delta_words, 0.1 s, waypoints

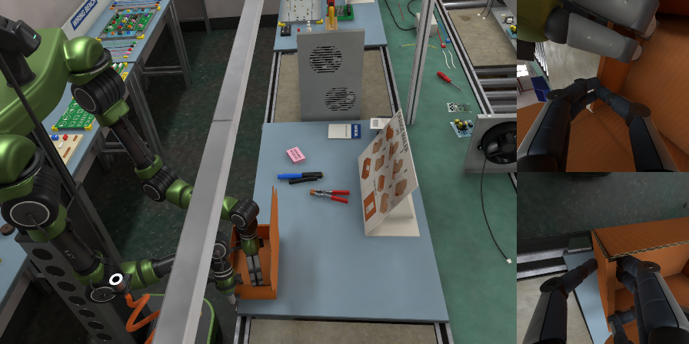R -212 1300 798, 15 96 23, 4 -24 97, 7, tips 0 -15 144, 12 10 146, -12 9 146. L -143 1257 811, 10 69 -72, -8 73 68, 0, tips 0 -2 143, 12 -12 148, -12 -13 148. Base. Camera 1342, -8 69 72, 99 11 0

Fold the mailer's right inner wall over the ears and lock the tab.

R right 1 down 1 near 1 tipaway 0 close 7t500511496i500493497m500493497 L up 5 near 5 tipaway 2 ccw 1 tipleft 1t500500500i500510496m500512497 B500500499
